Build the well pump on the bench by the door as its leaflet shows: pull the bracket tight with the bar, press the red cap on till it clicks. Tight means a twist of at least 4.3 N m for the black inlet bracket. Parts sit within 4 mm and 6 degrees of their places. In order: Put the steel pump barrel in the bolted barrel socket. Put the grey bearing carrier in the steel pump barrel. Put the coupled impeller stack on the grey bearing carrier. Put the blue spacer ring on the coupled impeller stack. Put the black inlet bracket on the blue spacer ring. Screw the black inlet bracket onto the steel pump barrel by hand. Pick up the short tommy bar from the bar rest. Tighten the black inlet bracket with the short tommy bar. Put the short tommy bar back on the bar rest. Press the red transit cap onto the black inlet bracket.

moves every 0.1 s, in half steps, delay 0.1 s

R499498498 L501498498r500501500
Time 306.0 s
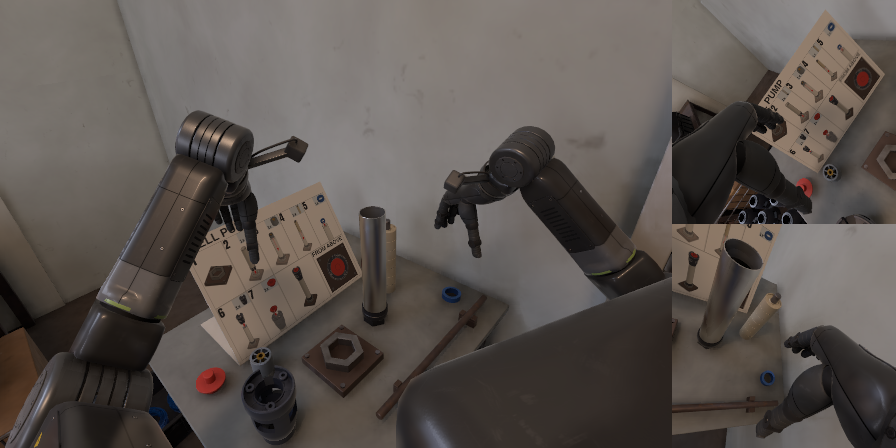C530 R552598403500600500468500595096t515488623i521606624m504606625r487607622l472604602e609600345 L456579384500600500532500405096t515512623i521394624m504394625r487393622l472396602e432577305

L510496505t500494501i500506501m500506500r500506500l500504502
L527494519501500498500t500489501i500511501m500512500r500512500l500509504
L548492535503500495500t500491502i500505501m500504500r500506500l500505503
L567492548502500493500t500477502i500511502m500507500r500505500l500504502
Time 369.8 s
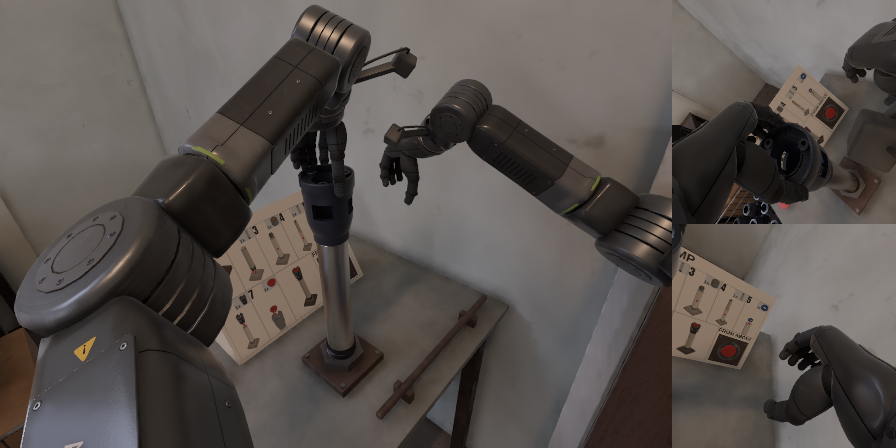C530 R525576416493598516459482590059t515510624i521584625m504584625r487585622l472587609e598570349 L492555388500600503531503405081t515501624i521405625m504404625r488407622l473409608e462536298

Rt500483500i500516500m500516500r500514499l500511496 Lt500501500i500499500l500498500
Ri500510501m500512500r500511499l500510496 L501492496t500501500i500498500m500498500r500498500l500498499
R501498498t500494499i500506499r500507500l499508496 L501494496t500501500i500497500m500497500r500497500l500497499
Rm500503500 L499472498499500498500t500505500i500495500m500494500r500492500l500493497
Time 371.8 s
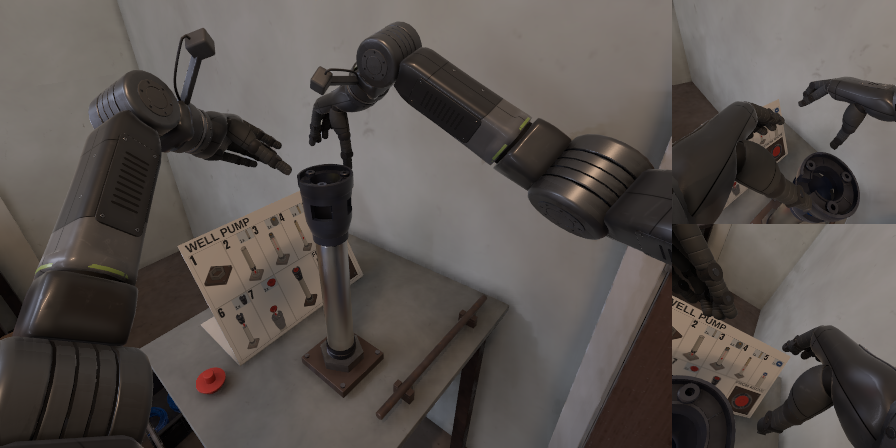C530 R491552416486597519443476579095t515491624i521599626m504603626r487604622l472602604e569547347 L471548392576561522527500404096t515510624i522396625m504397625r488396622l472400605e446556288

R435440426507480504500 L490592480511502461500
R439464416505486503500e475488487 L497604476511502459500e509602460
R445486416e483492491 L500610473511502459500
R462514436e497506497 L502614472512502459500
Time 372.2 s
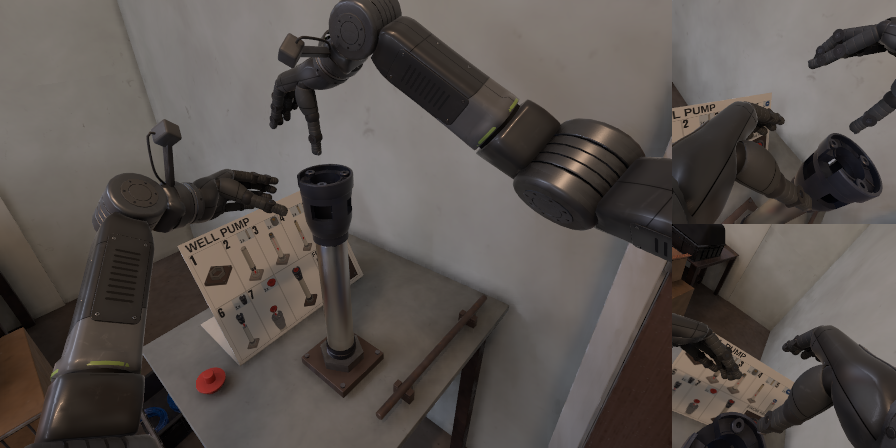C530 R477540402480596521434471569095t515491624i521599626m504603626r487604622l472602604e562542344 L469565389590537524526500403096t515510624i522396625m504397625r488396622l472400605e446575281

R481528464 L505614475512502459500
R498526486 L514612479511502461500
R503510497 L526600484508502464500
L537568491505502475500
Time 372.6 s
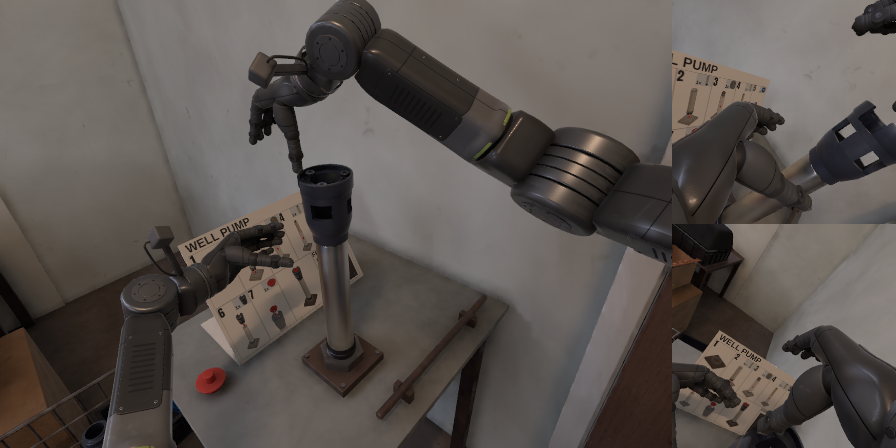C530 R471544394480596521433471569095t515491624i521599626m504603626r487604622l472602604e562544344 L469586384596509525525500403096t515510624i522396625m504397625r488396622l472400605e454593275

L544532499502500487500
L534506502
L517500501500500500500
hold
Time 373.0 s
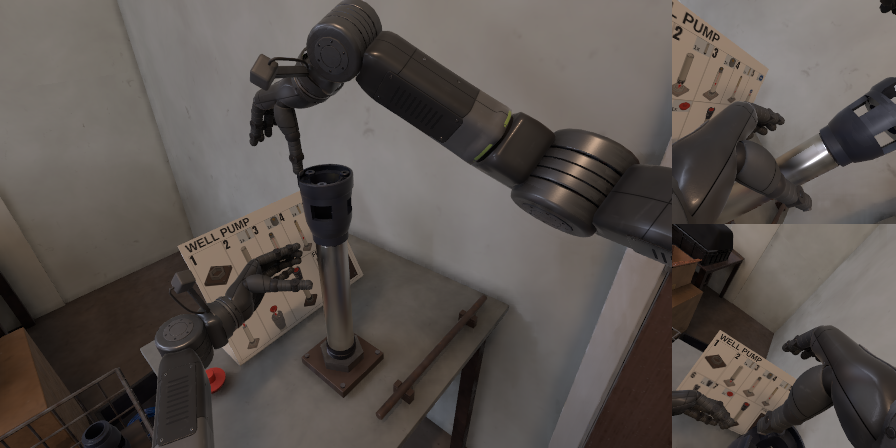C530 R471545394480596521433471569095t515491624i521599626m504603626r487604622l472602604e562545344 L476596383597496525525500403096t515510624i522396625m504397625r488396622l472400605e461599274

hold
hold
hold
R506498498 L504496499
R506498500
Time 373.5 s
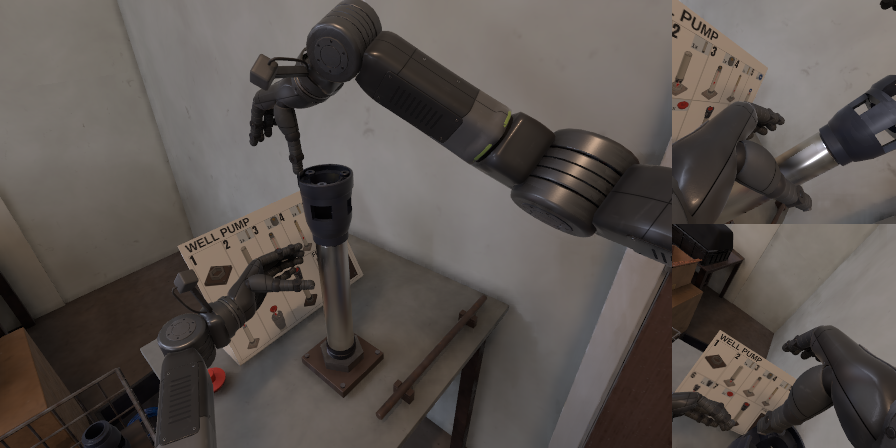C530 R471545394480596521433471569095t515491624i521599626m504603626r487604622l472602604e562544344 L476596384597497524524500403096t515510624i522396625m504397625r488396622l472400605e461599274

hold
R504498501
hold
hold
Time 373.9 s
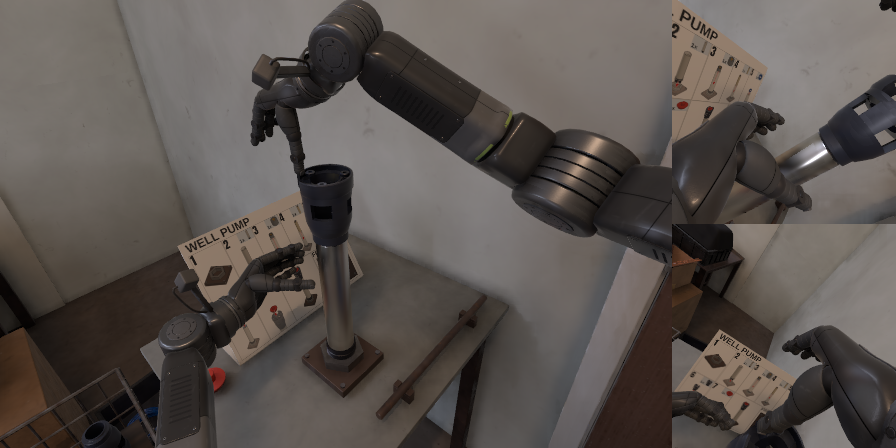C530 R472545394480596521433471569095t515491624i521599626m504603626r487604622l472602604e562545344 L477596384597497524524500403096t515510624i522396625m504397625r488396622l472400605e461599274

L526496504t500496501i499503501m500502500r500502500l500503502
L549496510t500493501i499506501m500504500r500505500l500505502
L567498513i500505500m500505500
L567498515t499496500i500503500m500505500r500505500l500501501
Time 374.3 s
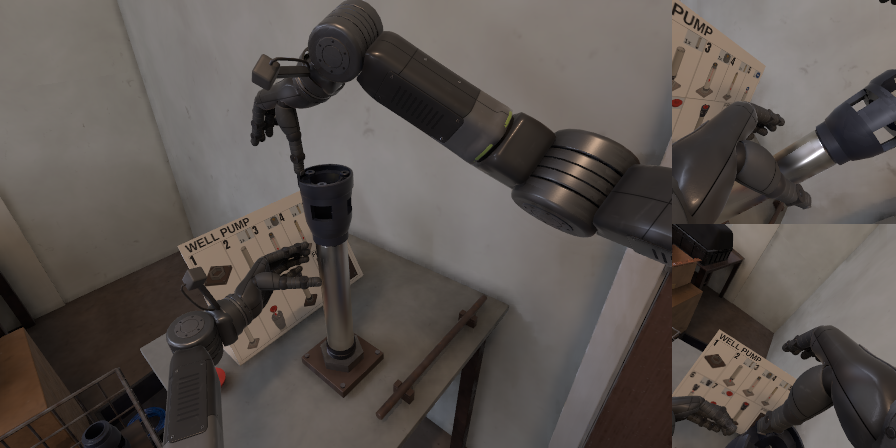C530 R472545394480596521433471569095t515491624i521599626m504603626r487604622l472602604e562545344 L482595385597497524524500403089t516504625i521401626m504399625r488400622l473404607e465601275

L567498515t499497500i500503500m500505500r500505500l500504502
L565498516t500497500i500504500m500505500r500505500l500509503
L556498512t500497500m500505500r500505500l500510502
L549498510t500497500i500503500m500505500r500505500l500503501
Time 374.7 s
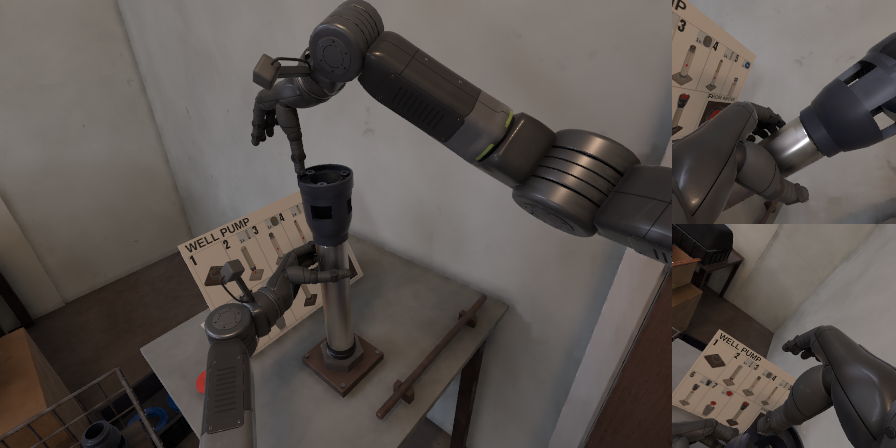C530 R472545394480596521433471569095t515491624i521599626m504603626r487604622l472602604e562545344 L493595388597497524524500403081t515501625i521405626m504405625r488405622l472409609e469602276

L528496504t500497500i500503500m500505500r500505500l500504500
Li500503500m500505500r500505500l500499500
Lt500498500i500503500m500505500r500505500
L501498498t500498500i500503500m500505500r500505500
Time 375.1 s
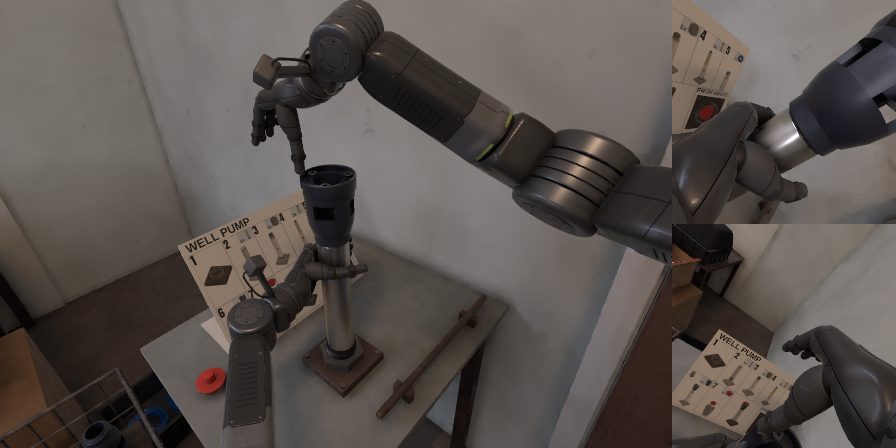C530 R472545394480596521433471569095t515491624i521599626m504603626r487604622l472602604e562545344 L500595389597497524524500403072t515497625i521409626m504411625r488411622l473415610e472603277

Lt500498500i500503500m500505500r500505500
Lt500498500i500503500m500505500r500505500
Lt500498500i500503500m500505500r500505500
Lt500498500i500503500m500505500r500505500
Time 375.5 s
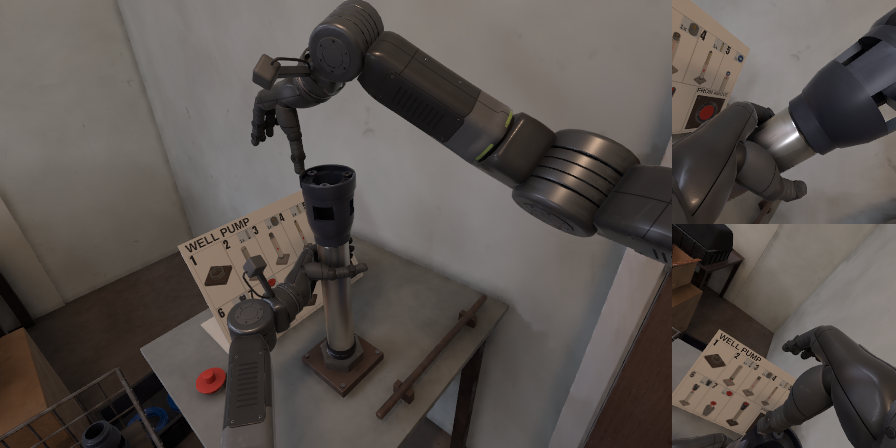C530 R472545394480596521433471569095t515491624i521599626m504603626r487604622l472602604e562545344 L500596389597497524524500403064t515495625i521413626m504418625r488418622l472412609e472603277

Lt500498500i500504500m500505500r500505500
Lt500497500m500505500r500505500
Li500504500m500505500r500505500
Lt500497500i500504500m500505500r500505500
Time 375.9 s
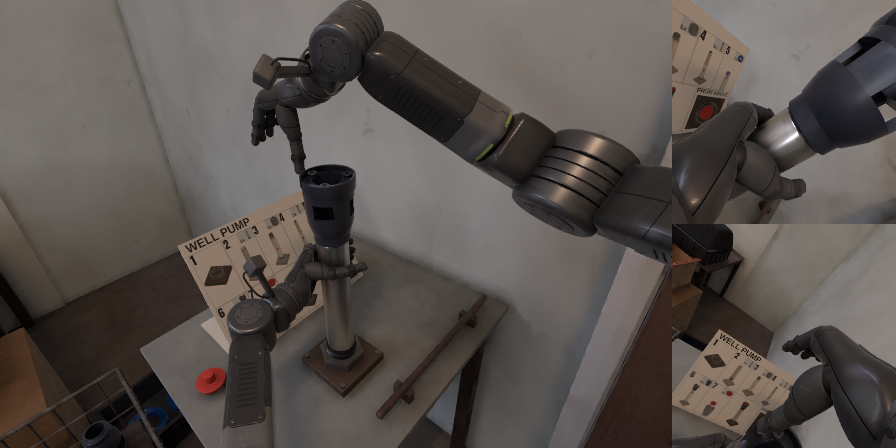C530 R472545394480596521433471569095t515491624i521599626m504603626r487604622l472602604e562545344 L500595389597497524524500403057t515493625i521417626m504424625r488424622l472412609e472603277

Lt500497500i500504500m500505500r500505500
Lt500496500i500505500m500505500r499505500
Li500505500m500505500r499505500
Lt500496500i500506500m500505500r500505500
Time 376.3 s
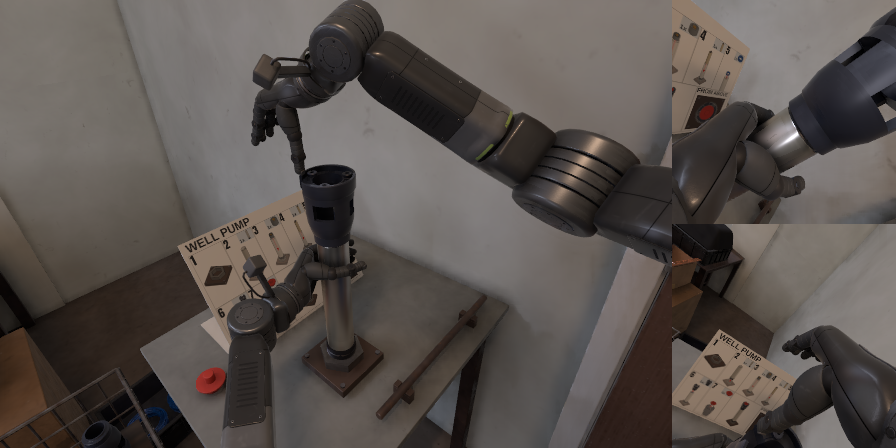C530 R472545394480596521433471569095t515491624i521599626m504603626r487604622l472602604e562545344 L500595389597497524524500403048t515489625i521422626m504430625r488430622l472412609e472603277

Lt500495500i500506500m500505500r500505500
Lt500494500i500506500m500506500r500505500
Lt500494500i500506500m500506500r500505500
Lt500498500i500507500m500506500r500505500
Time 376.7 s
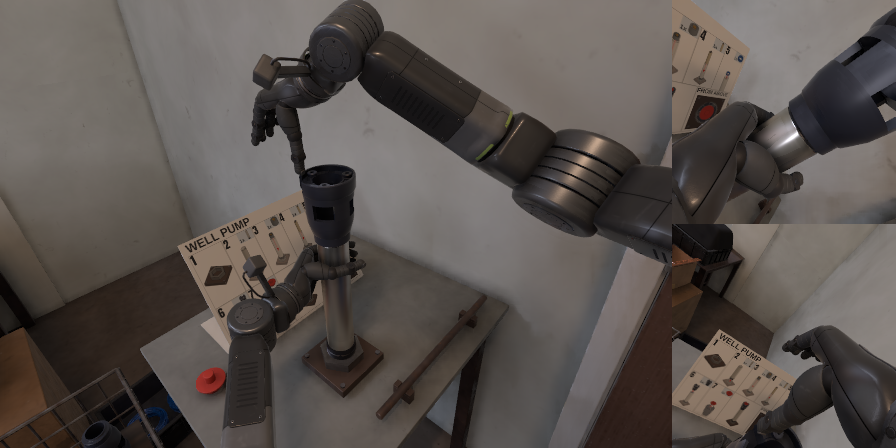C530 R472545394480596521433471569095t515491624i521599626m504603626r487604622l472602604e562545344 L500595389597497524524500403036t515484625i521429626m504437626r487437622l472412609e472603277

Li500501500m500506500r500505500
R505504494 Lm500506500r500503500
R507514488 Lm500506499r500499500
R507524488 Lt500496499i500503499m500501499r500501499
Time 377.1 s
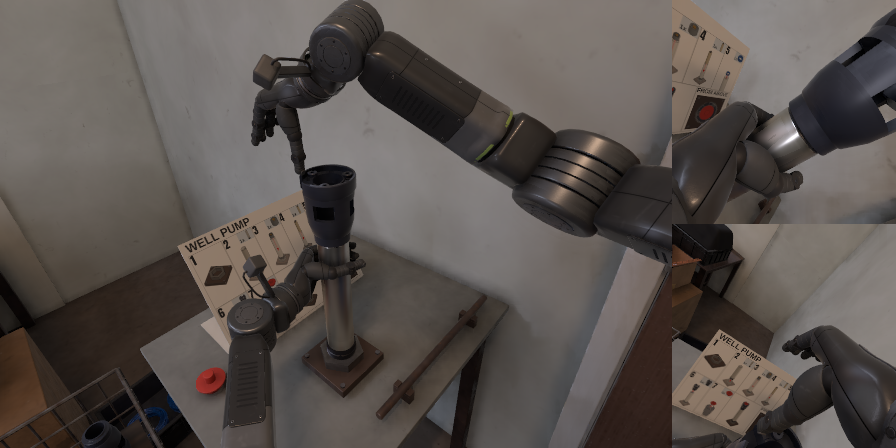C530 R472545394480596521433471569095t515491624i521599626m504603626r487604622l472602604e563545344 L500595389597497524524500403030t515484625i521432626m504444626r487441622l472412609e472603277

R505528490 Lt501480496i500512497m500503498r500503499l500501500
R504522507 Lt503464489i500519494m500506496r501505498l500502501
R502514527498500501500 Lt504457482i499522491m501511494r501507497l500504501
R505504543 Lt504462485i499519493r501507497
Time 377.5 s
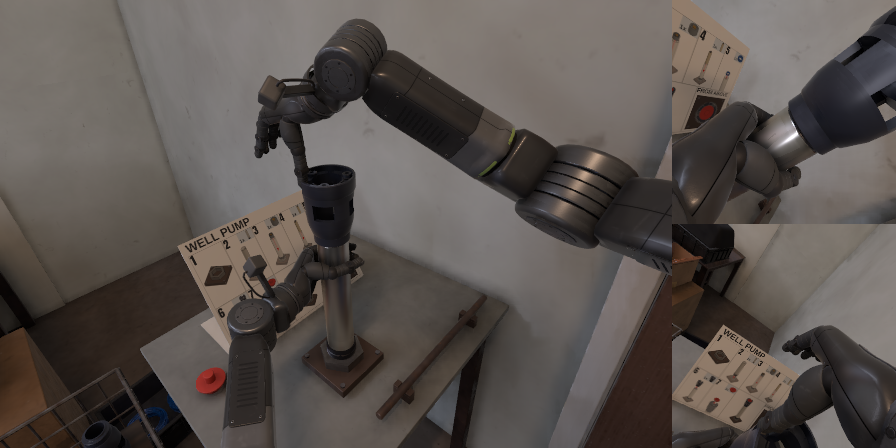C530 R473550393480596521433471569095t514491624i521599626m504603626r487604622l472602604e564550345 L500596389597497524524500403018t516476623i521438624m504448624r487442621l472412609e472603277

R513498544 Lt503466487i499516495m501506498l501505501
R527496542 Lt502468488m500506498r501505499
R538498536 L503496495i500516495
R546498528t496502501
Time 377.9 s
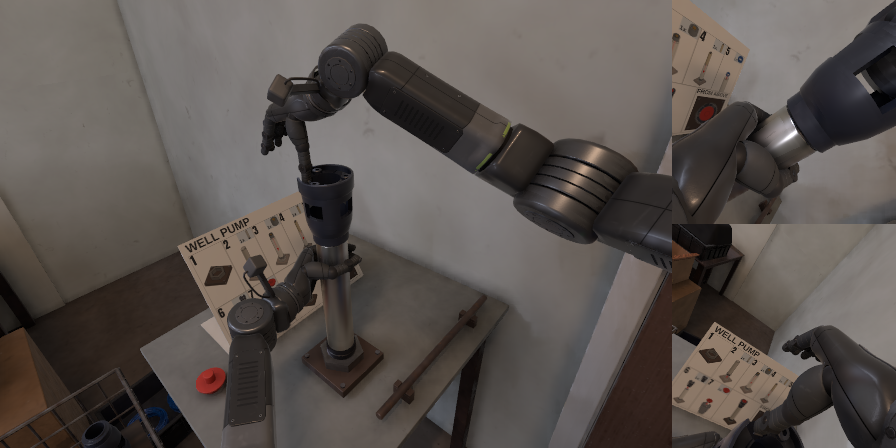C530 R474551401480596520433472569096t518489623i521599626m504603626r487604622l472602604e564548345 L500596390597497525525500403012t517472621i520439623m505450623r488443620l472414610e472603277

R553498515t494503501
R557498501
R560498490502498499500t490503500
R556500477t488502500
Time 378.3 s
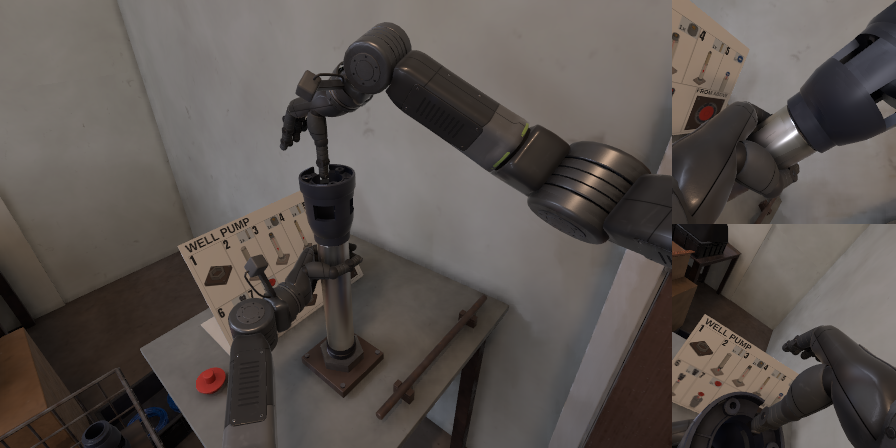C530 R483551405479596520434471569095t522491624i521599626m504603626r487604622l472602604e571550348 L500596390597497525525500403013t517472622i521439623m504450623r488443621l473414610e472603277

R548500464t485499499
R536500453t484496498
R523502447t483491496
R508502443t483487495 Lt501466488m500505498r500506498l501502500
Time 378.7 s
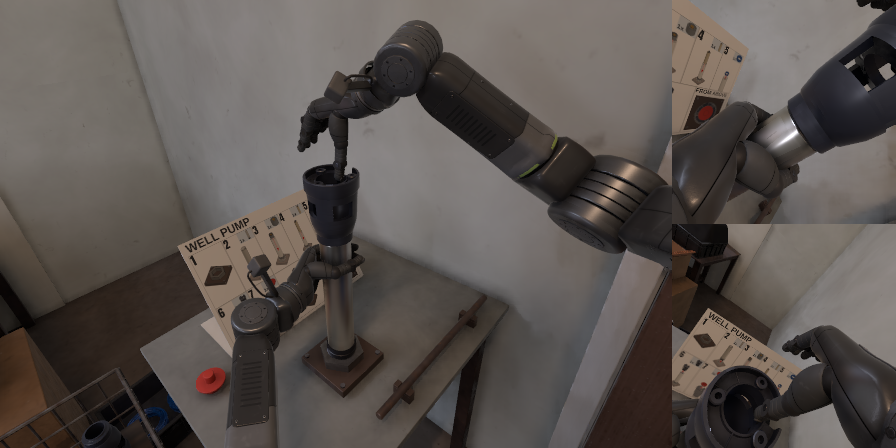C530 R491551397479595521434470569084t520502627i521599626m504603626r487604622l472602604e580557350 L501596390597498525525501403013t517473622i521440623m504450623r488443621l473414610e473603277

R491500444t485482494e498504499
R472500450t488477492e482496495
R458498458t492474491
R448498472t498473491 Li499514496
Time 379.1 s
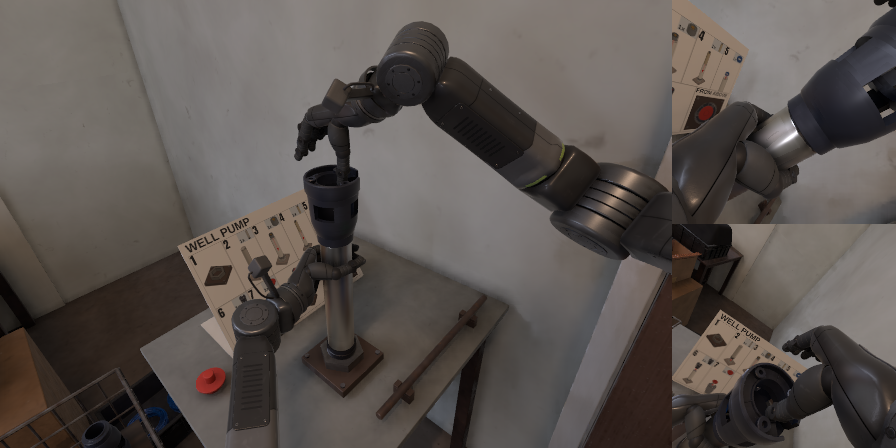C530 R489551389479595522434470569081t507505626i521599626m504603626r487604622l472602604e579558350 L501595389597497526526501403013t515474622i521441623m504451623r488444620l473415609e473604276

R440498487t505475493
R441496505t511478495
R446494523t514483497
R461492537t516489499
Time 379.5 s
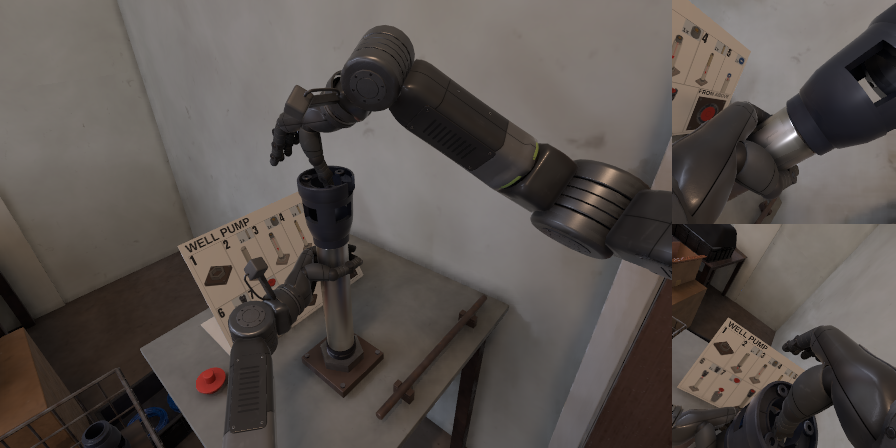C530 R478552388480596521433471568096t498488619i521599626m504603626r487604622l472602604e570555347 L499595389596497526526501404013t515474622i521441623m504451622r488444620l473415609e472604276

R477492547t515497502
R498496555t512504503
R514498554t509508504
R534498548t507511505
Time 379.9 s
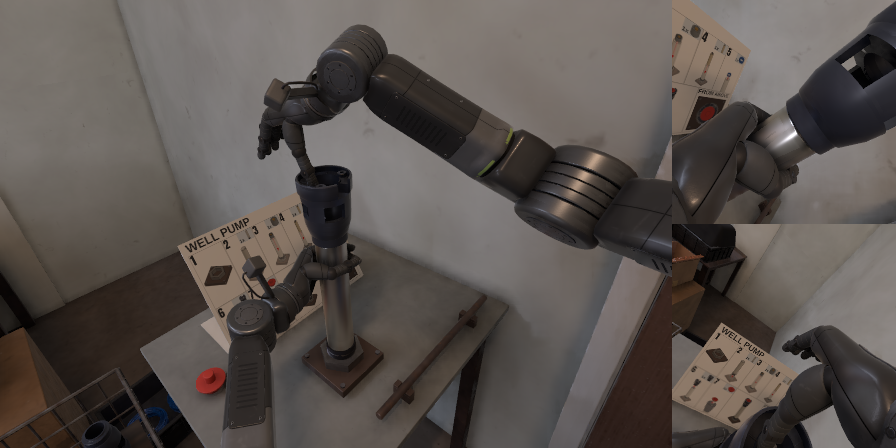C530 R474551399480596520433472568096t515477618i521599626m504603626r487604622l472602604e564548345 L499595390597496525525500403013t515474622i521440623m504451623r488444620l473415609e472603277

R548498535t503514506
R559498522t498515506
R561500502t494515505
R561500488t490514505 Lt503466488m501504499l499500500
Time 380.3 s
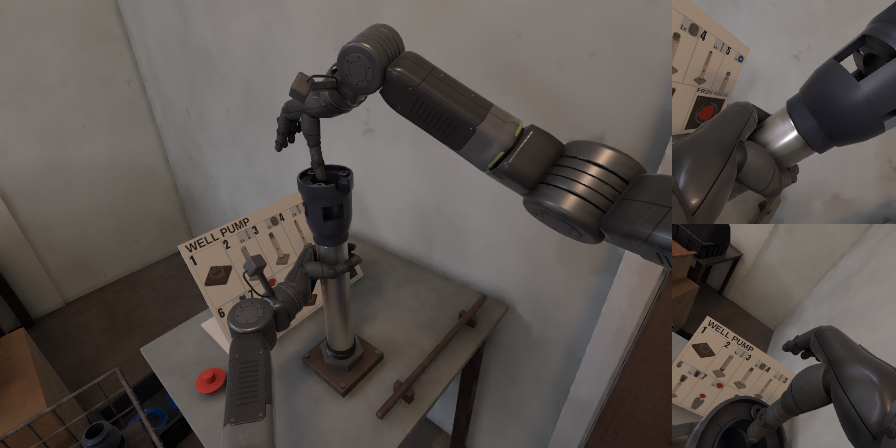C530 R481551405480596520433471569096t525484621i521599626m504603626r487604622l472602604e569550347 L500596390597497525525500403013t516473622i521439623m504450623r488444620l473415609e472602277

R556502472t486510503e553528515
R547502461t484505501e550524512
R533502452t485499499
R517500447t484494498
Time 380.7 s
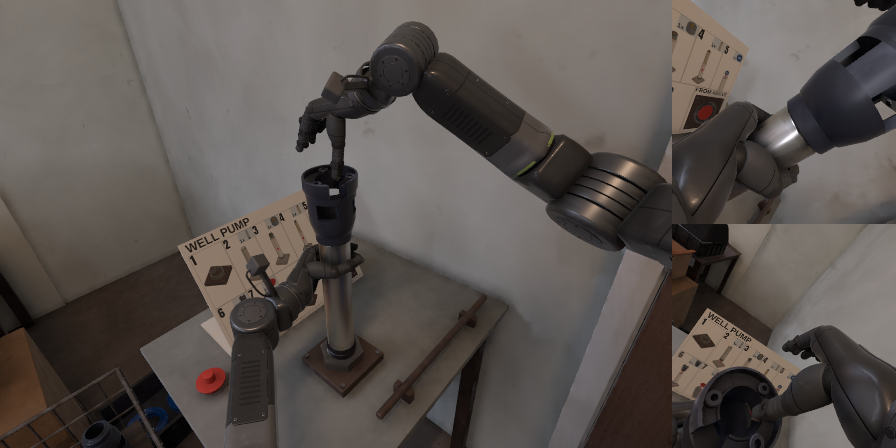C530 R490551400479596521434470569085t524502627i521599626m504603626r487604622l472602604e579555350 L501596390597497524524500403014t516473622i521439623m505449624r488444620l472415609e473603277

R502500445t486487497
R486500448t488482496
R475498451t491478494
R463498461t494475493
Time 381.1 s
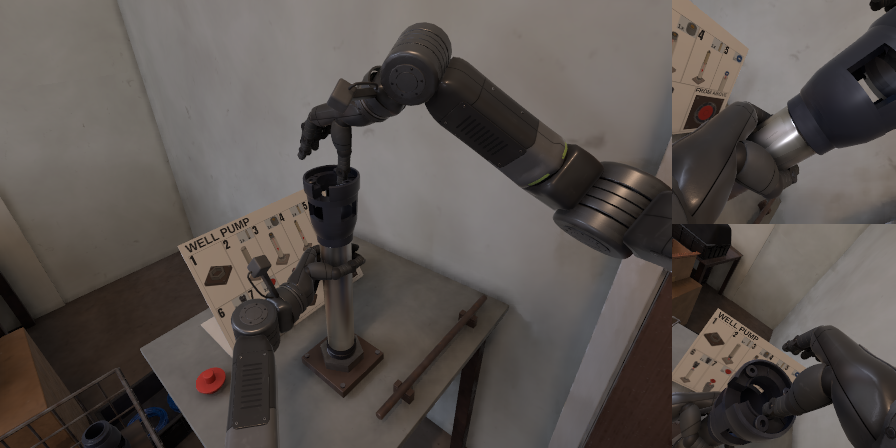C530 R490552391479595521434470569079t513507627i521599626m504603626r487604622l472602604e580558350 L501595389597497525525501403014t516474622i521440623m505450623r488444620l472415609e473604277

R455496470t499474492
R450498482t505473492
R450496492t509475493 Li499513496l501500500
R451496504t514478494
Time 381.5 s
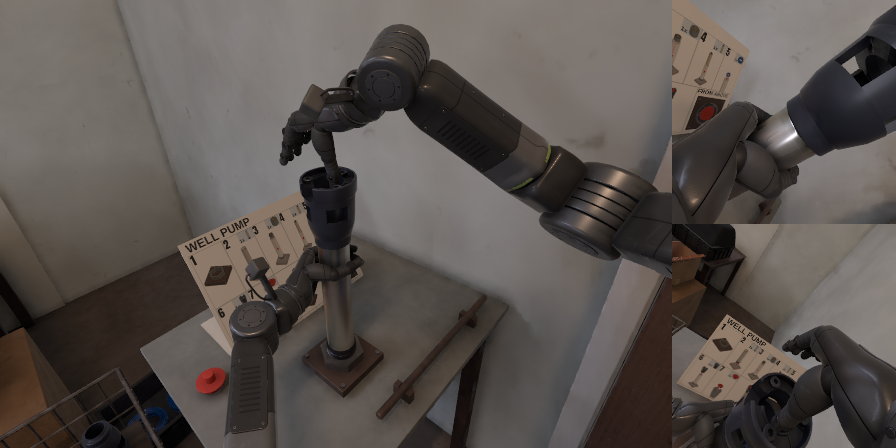C530 R483552387479595521433470568090t499497622i521599626m504603626r487604622l472602604e574556348 L500595389597497526526501403013t515474622i521441623m505451623r488444620l472415609e472604276

R455496516t518483496
R467498516t520489498
Rt520496501
Rt517502503
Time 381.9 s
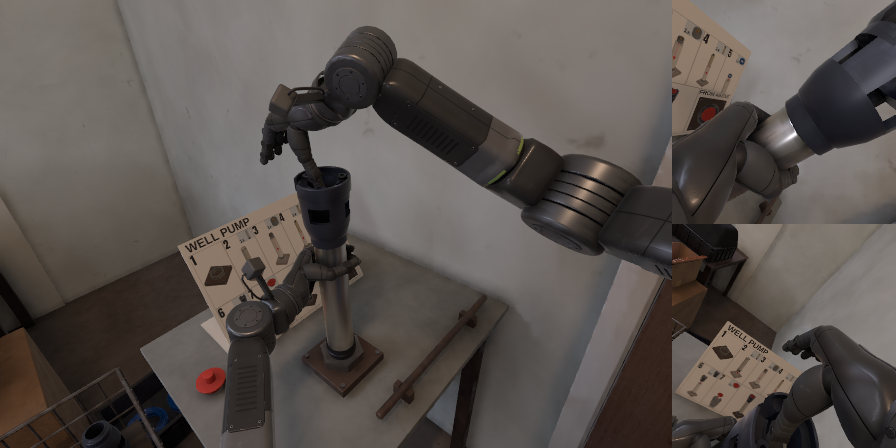C530 R475552391480596521432471568096t505479618i521599626m504603626r487604622l472602604e567552346 L499595389597496526526500403013t515474622i520441623m505451623r488444620l473414609e472603276

Rt517505503
R495496491t517506503
Rt517507503
Rt516505502
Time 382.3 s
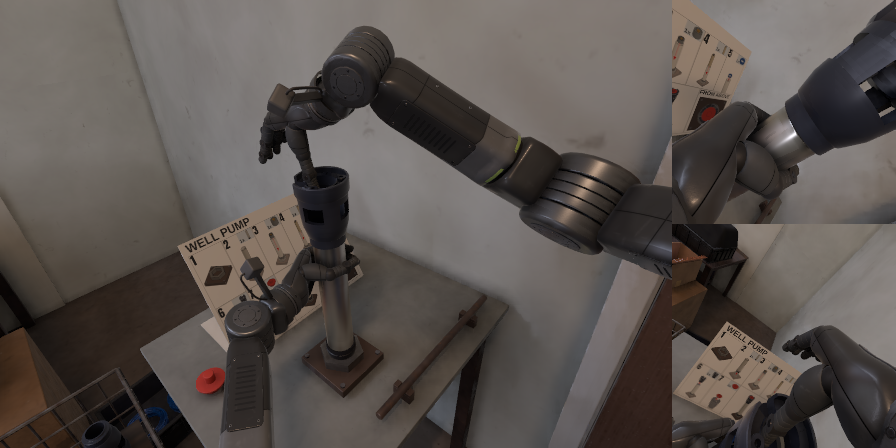C530 R475552391480596521432471567096t511484621i521599626m504603626r487604622l472602604e566552346 L499595389597496526526500403013t516474622i520441623m505451623r488444620l473414609e472603276

R493498492t517504501
R485498498 Li500512497m500503499
R475498508
R474498510t514505502
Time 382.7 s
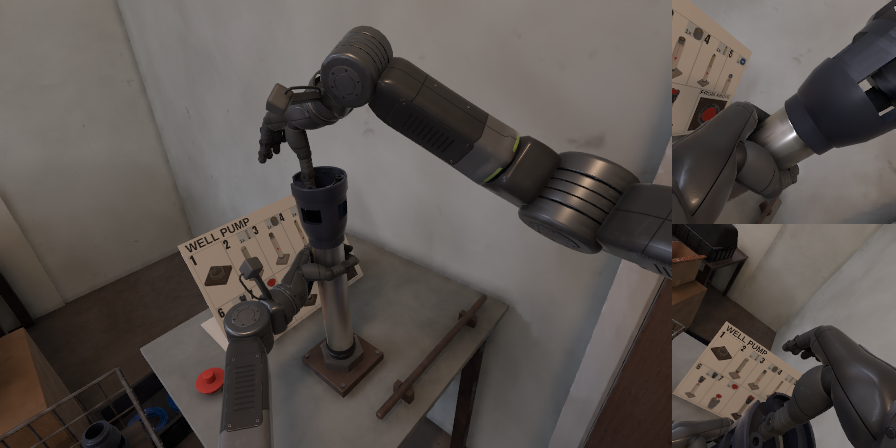C530 R474552392480596521432471568096t514484621i521599626m504603626r487604622l472602604e566551345 L498595389597496526526500403013t516474622i521440623m505450623r488444620l473414609e472603276

R481496508t514508503
R490496501t515511504 Lt502467489i499514495l499500500
Rt518513504
Rt517515504
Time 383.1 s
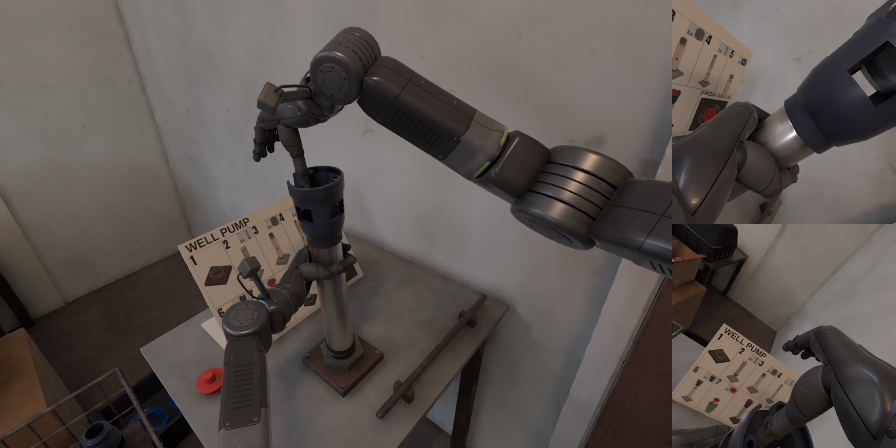C530 R471552395481596520432472568096t515480620i521599626m504603626r487604622l472602604e563549344 L497595390597496526526500403013t516473621i521439623m505450624r488444620l473414609e471603277

Rt516516505
Rt515517505 Lt502466488m500507496r501507497l500503500
R500496492t513518505
R514494491500504506500t512519505
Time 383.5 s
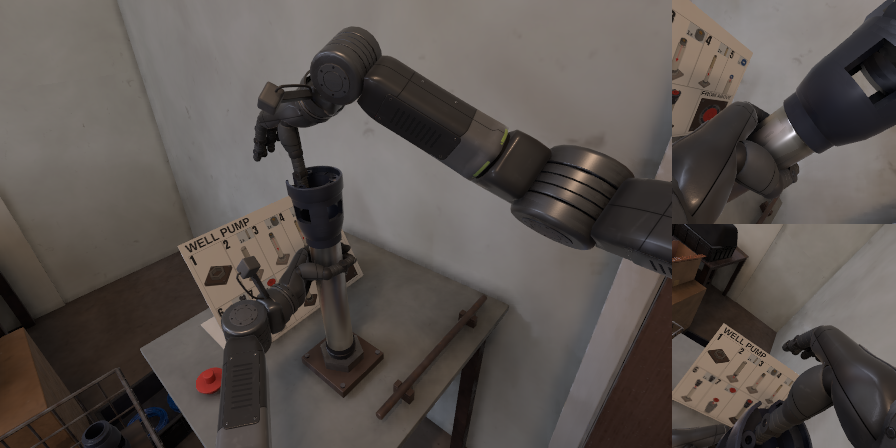C530 R471552395481596520432472568096t517483621i521599626m504603626r487604622l472602604e563549344 L497595390597496526526500403012t516473621i520440623m505450623r488444620l472415609e471603277

R525488492500506506500 Lt501467488i500514496m500505497r500506497l500502500
R525480494t510516504
R513468496501504504500t507514503 Lm500504498r500505498l500502500
R495460497t506510502
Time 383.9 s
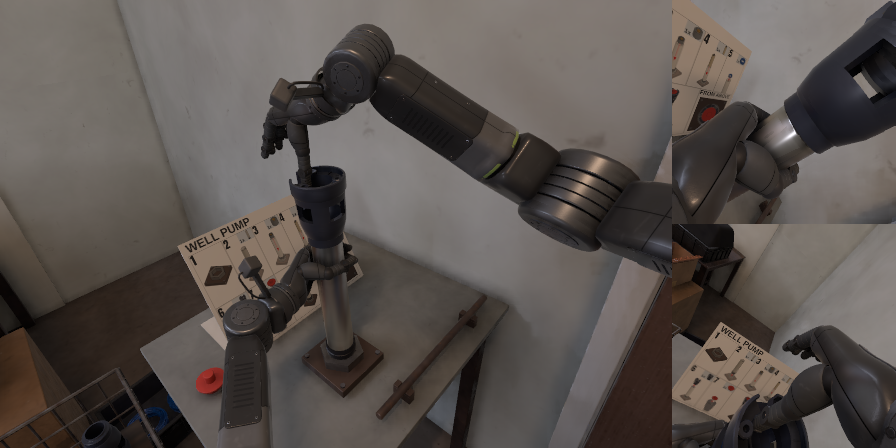C530 R476551395479596521433471569093t520493625i521599626m504603626r487604622l472602604e567551346 L498595390597496525525500403012t516473621i521440623m504452621r488446619l472418609e472603277

R478466505t499501500
R466480512t494494499e468458485
R472494513t491490498e476466489
R485498507t492491498 Lm500503499r501504499l501501500
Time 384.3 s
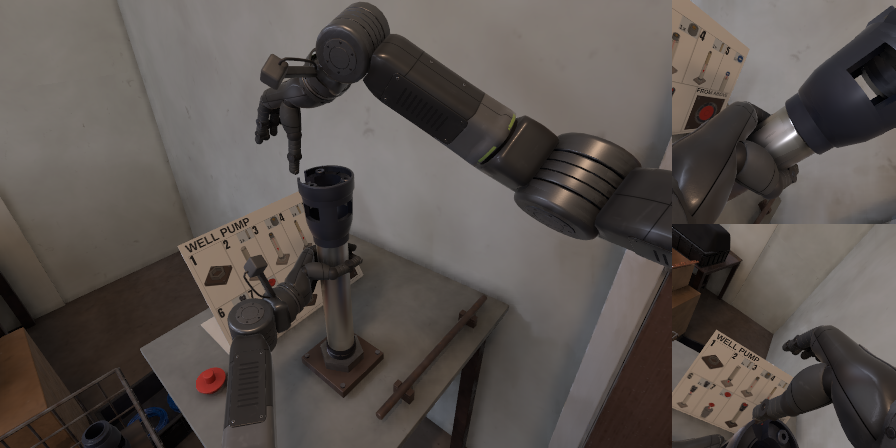C530 R472545396478595521434470569087t523499626i521599626m504603626r487604622l472602604e563545344 L500595390597497525525500403012t515473621i521440623m504451622r488445619l472419609e472603277

hold
hold
hold
R508508500499500498500
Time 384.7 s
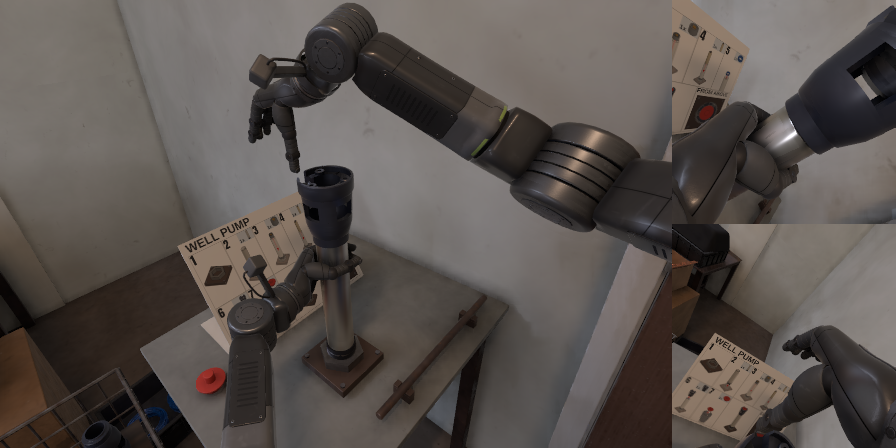C530 R470545398478595521435470569096t515491624i521600626m504603626r487604622l472602604e561543343 L500596390597497524524500403012t516473621i521440623m504451622r488445619l473419609e472603277

R510520499499498496500
R510528499
R507528502
R510520512
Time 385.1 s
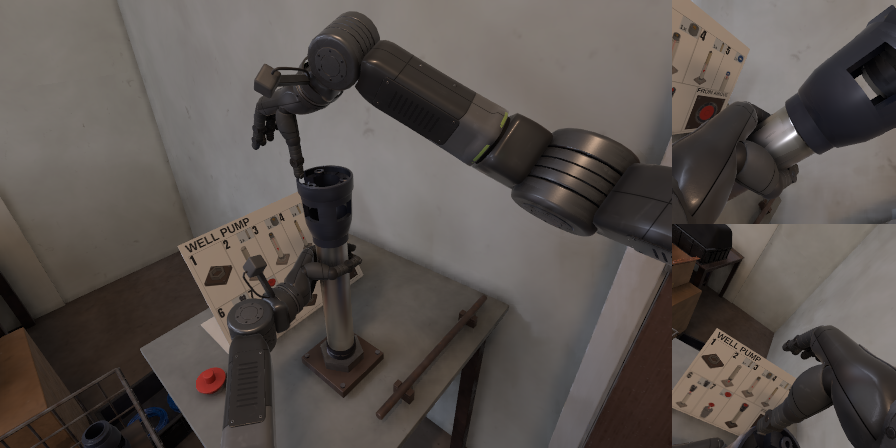C530 R471548398480596521433471569096t514491624i521600626m504603626r487604622l472602604e562545344 L500596389597497524524500403012t516473621i521440623m504451622r488445619l473420609e472603277

R516508524
R523498528
R529496527
R537496524
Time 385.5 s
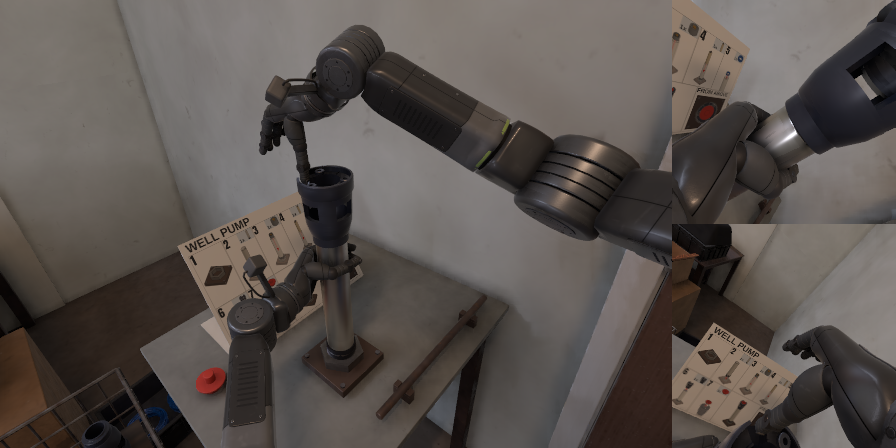C530 R474551402480596520433471569096t518490624i521600626m504603626r487604622l472602604e565546345 L500596390597497524524500403012t516473621i521440623m504451622r488445619l473420609e472603277

R543498518t496501500
R547498509t495501500
R552498499t494500500
R551498489t493499499 Lt502467489m501503500l500499500
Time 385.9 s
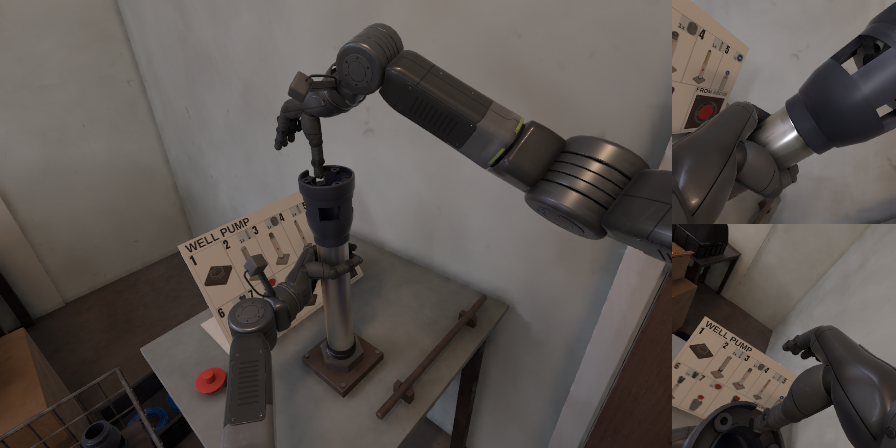C530 R480551405479596521434471569095t519491624i521600626m504603626r487604622l472602604e569548347 L500596390597497524524500403012t516473621i521440623m504451622r488445619l473419609e472602277

R548498479t492498499
R541500469t494497498
R534500460t495495498e538518509
R523500453t497493498 Li499514496m500505497r500503499
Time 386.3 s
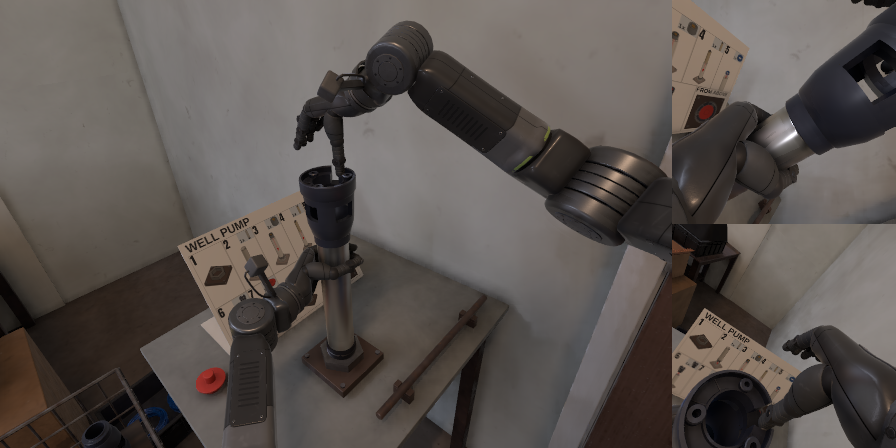C530 R489551402479596521434470569091t514496625i521600626m504603626r487604622l472602604e578553350 L500596389597497524524500403014t515473622i521440623m505449624r488445619l473418609e472603277

R514500450t499491498
R499498448t501492498
R489498449t502492497 Lm500503499
R475498453t502491497
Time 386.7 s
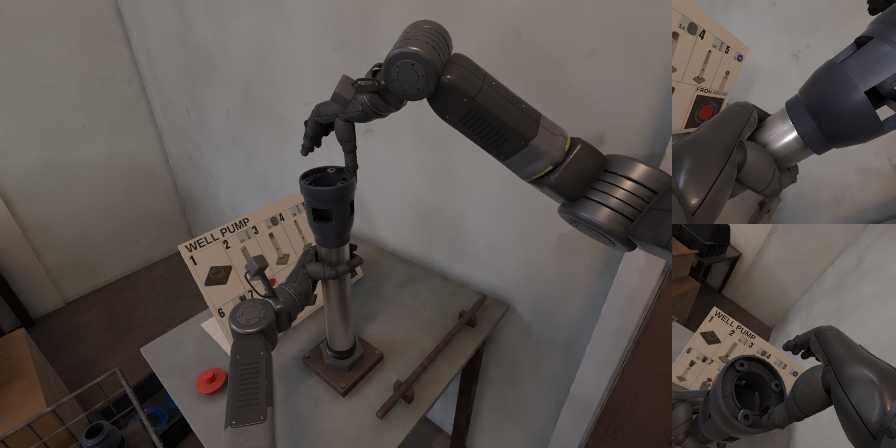C530 R492551393479596521434470569093t511494624i521600626m504603626r487604622l472602604e582556351 L500596389597497524524500403013t515473622i521439623m505450622r488444619l473418609e472603277

R469498459t504493498
R461498468t505497499
R458498477t506498500
R457498488t505501501
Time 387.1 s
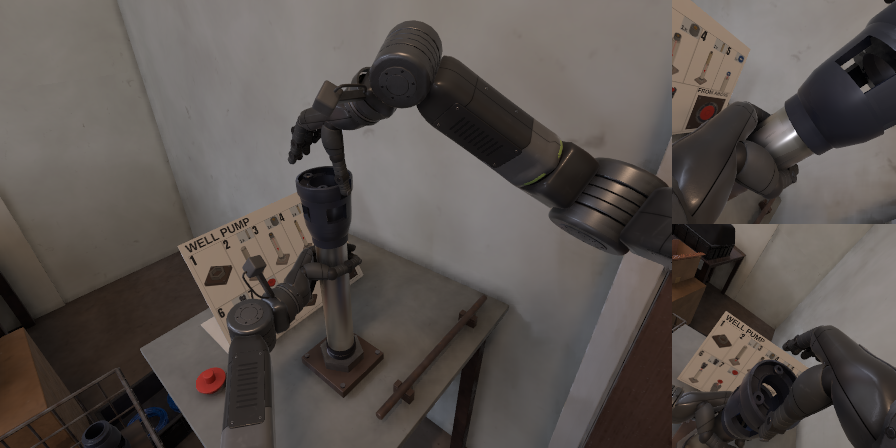C530 R487552386480596521433471569096t512486622i521600626m504603626r487604622l472602604e578556350 L499595389597497525525500403013t515473622i521439623m505450623r488444619l473418609e472603277

R455498497t505502502
R458498507t505503502
R462498514t505504502
R469496522
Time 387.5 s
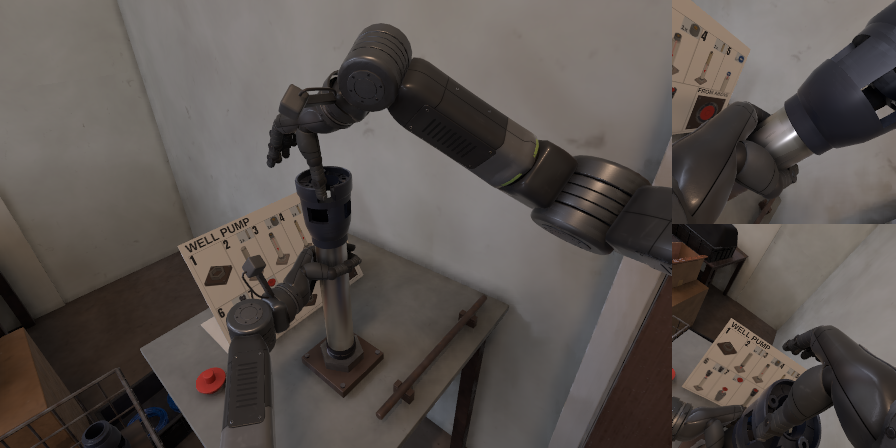C530 R478552385480596520433472569096t514486622i521600626m504603626r487604622l472602604e570554347 L499595389597497525525500403013t515473622i521439623m505450623r488444619l473418609e472603277

R476496524t504506502
R486496517t503506502
hold
R500496500t500510503
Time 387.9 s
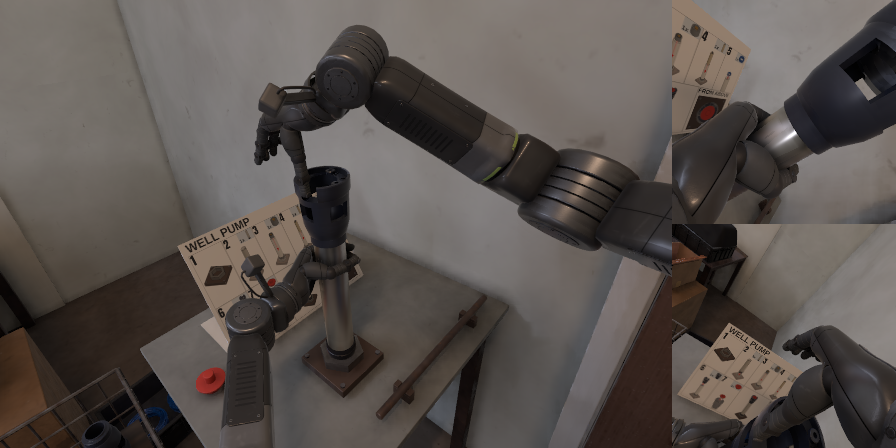C530 R473552390480596520433472569096t518484622i521600626m504603626r487604622l472602604e566551346 L499595390597496524524499403013t516472622i521439623m505450623r488444619l473418609e472602277

Rt500512504
Rt500514504
R505488496t499515504
R512468492t499516504
R522444495500498506500t499515504
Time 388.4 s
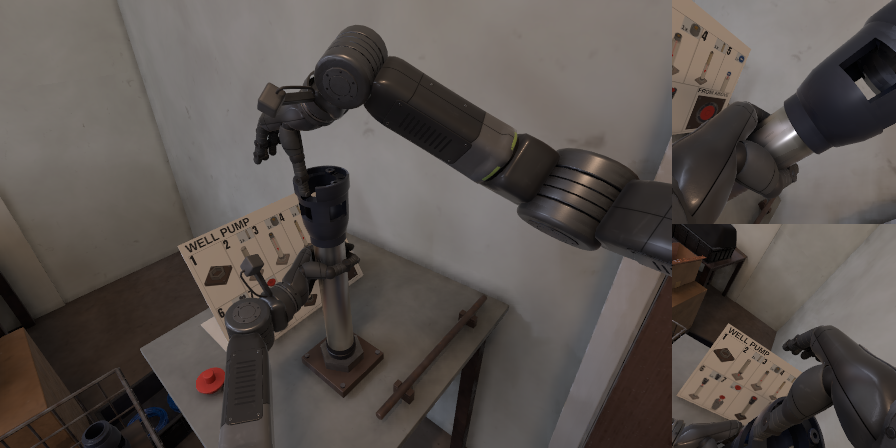C530 R473551390480596520433472569096t517486622i521600626m504603626r487604622l472602604e566551346 L499595390597496524524499403013t516472622i521439623m505449623r488444619l473418609e472602278

R530428508498492513500t500514503
R539434524494486521500t500504501
R545450537494480527500t500493499e550504518
R549466544490478530500t499490498
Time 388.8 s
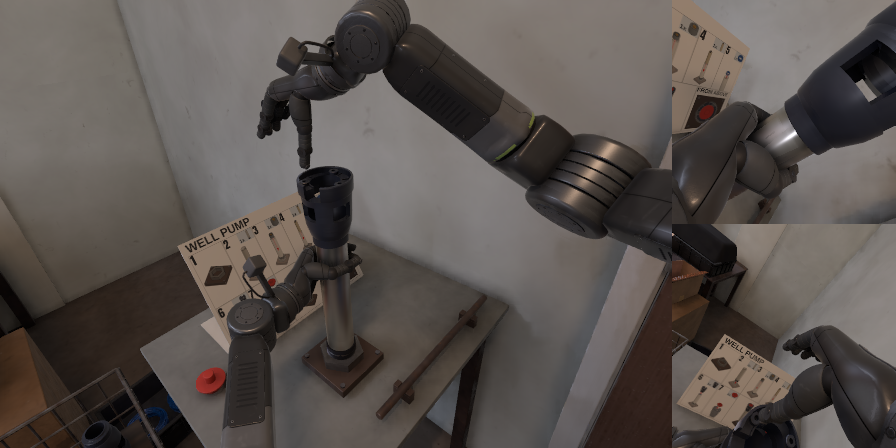C530 R477540391472594518432467566086t516501626i521600626m504603626r487604622l472602604e569547347 L500595389597497524524500403013t515472622i521439623m505449623r488444619l473418609e472603277

R549472544491476532500
R548472542491476532500t500497499 Lt503468489r500503499
R546472540491478532500
R546472542491478532500
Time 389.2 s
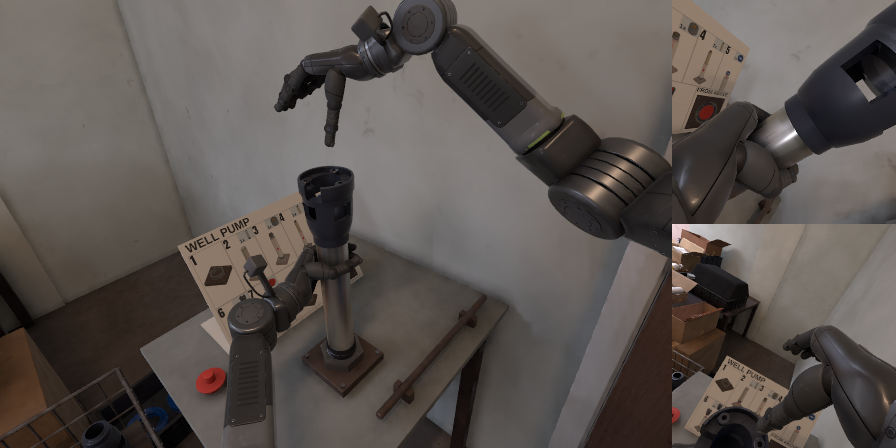C530 R486534399451587506430457557096t515491624i521601626m504603626r487604622l472602604e578551350 L500596390597497524524500403013t515472622i521439623m505449623r488444619l473418609e472602277

R546474542491478532500
R546476542491476532500
R546480540491478532500
R548492535498480534500
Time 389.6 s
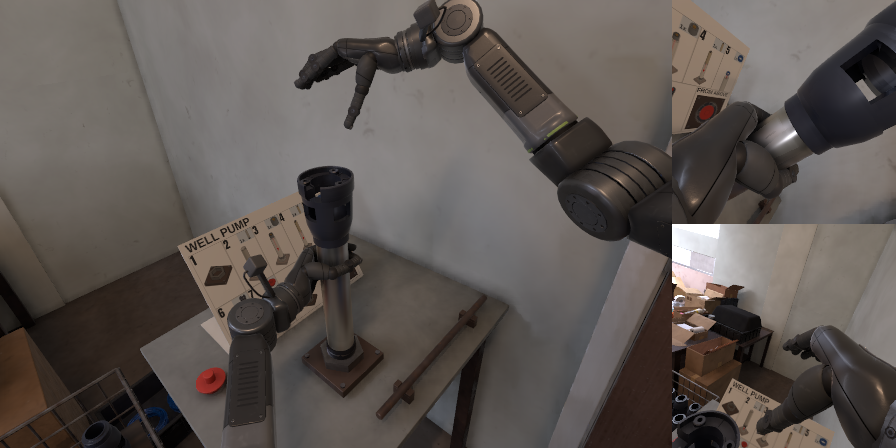C530 R494528408433574492433445550096t515491624i521601626m504603626r487604622l472602604e581551351 L500596390597497524524500403013t516472622i521439623m505449623r488444619l473418609e472603277

R557512529505484536500
R562542519512492534500
R564570503518502530500
R560590490525510526500
